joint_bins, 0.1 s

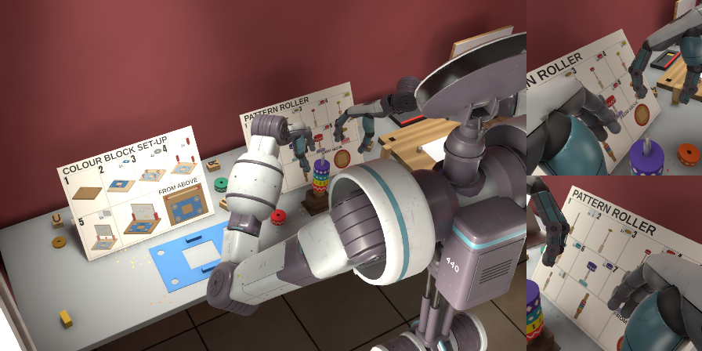R joints 66 59 -77 109 68 -41 32, 624 -162 190, -12 29 -95, 91 42 1, 64, tips 22 16 153, 34 100 155, 9 100 155. L joints 32 25 -27 112 52 -78 20, 590 16 215, -20 -36 -91, -87 49 0, 68, tips 21 -14 154, 34 -102 155, 9 -102 154. Torso joints 569. Base. Camera -611 716 1467, 65 -30 -70, -40 -92 2

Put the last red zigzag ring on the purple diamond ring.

128 128 128 128 128 128 128 137 128 128 128 128 128 128 128 128 128 122 133 132 127 132 133 121 146 128 128 128 128 128 128 128 128 128 128 128 128 128
